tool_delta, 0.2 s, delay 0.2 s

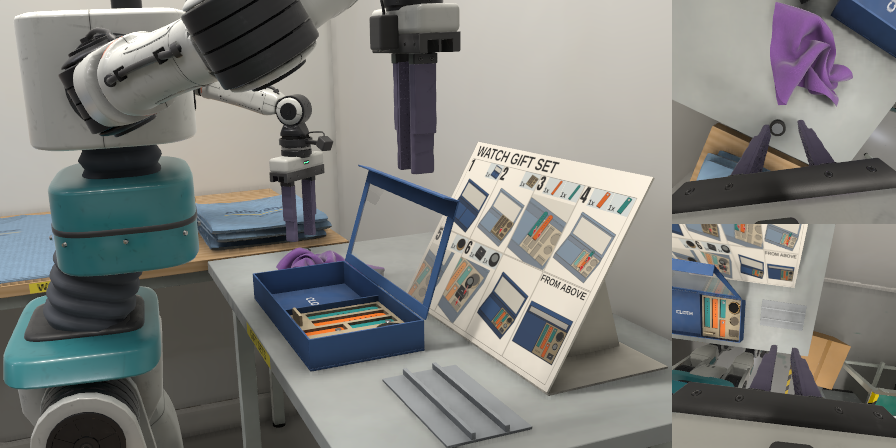R 83 133 843, 0 100 0, 32 0 -95, 26. L -91 391 1563, 0 100 -1, -57 0 -82, 51. Base. Camera 447, -1 23 97, 100 4 0

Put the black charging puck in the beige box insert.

R500500500 L488486504501499501500 B500500500
